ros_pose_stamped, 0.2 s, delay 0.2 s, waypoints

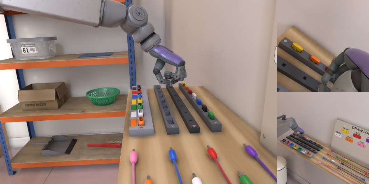R 690 417 38, -3 0 -100, 99 14 -3, 0, tips 18 39 104, 20 55 103, 6 35 83, -8 31 75, -18 32 67. Base. Camera 740 -242 212, -22 94 -28, 98 21 -5
pose: {position: {x: 0.6901, y: 0.4174, z: 0.0379}, orientation: {x: -0.654, y: -0.756, z: 0.011, w: 0.011}}
gripper: {position: 0.0000}
thumb: {thumb_x: 0.0176, thumb_y: 0.0386, thumb_z: 0.1037}
index: {index_x: 0.0195, index_y: 0.0552, index_z: 0.1032}
middle: {middle_x: 0.0063, middle_y: 0.0348, middle_z: 0.0831}
ring: {ring_x: -0.0083, ring_y: 0.0306, ring_z: 0.0749}
little: {little_x: -0.0176, little_y: 0.0318, little_z: 0.0674}
base: {forward: 0.0000, left: 0.0000, turn_left: 0.000}

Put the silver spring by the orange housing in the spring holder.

pose: {position: {x: 0.6926, y: 0.4440, z: 0.0249}, orientation: {x: -0.654, y: -0.756, z: 0.010, w: 0.012}}
gripper: {position: 0.0012}
thumb: {thumb_x: 0.0177, thumb_y: 0.0396, thumb_z: 0.1033}
index: {index_x: 0.0196, index_y: 0.0553, index_z: 0.1025}
middle: {middle_x: 0.0062, middle_y: 0.0353, middle_z: 0.0835}
ring: {ring_x: -0.0084, ring_y: 0.0299, ring_z: 0.0741}
little: {little_x: -0.0173, little_y: 0.0322, little_z: 0.0682}
base: {forward: -0.0004, left: 0.0002, turn_left: 0.000}
